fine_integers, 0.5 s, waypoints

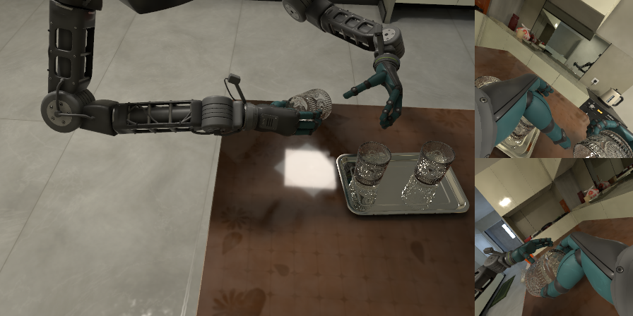R 443 49 948, -6 94 -33, 99 11 12, 66, tips 14 2 125, 21 84 125, 3 83 125, -12 77 122. L 535 165 952, -8 -93 -35, -99 9 -4, 96, tips 15 12 123, 21 -105 124, 4 -106 125, -13 -106 121. Base. Camera 950 -602 1623, -53 45 -72, 65 76 0
44262,4891,94780,-13143,-15923,-10661,6648,1405,166,12456,2072,8365,12543,331,8263,12516,-1229,7721,12202,53523,16485,95247,13702,-15448,9933,9600,1508,1159,12318,2109,-10522,12439,403,-10574,12534,-1296,-10568,12135,0,0,0

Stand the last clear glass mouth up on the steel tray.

47527,1552,96875,-12435,-12434,-12323,5162,1587,3057,12354,2011,6572,12337,391,7278,12325,-1231,7702,12199,48735,13077,96545,11983,-12647,11572,9600,1511,1241,12333,2094,-10462,12525,407,-10577,12530,-1292,-10585,12130,-15,-10,-1
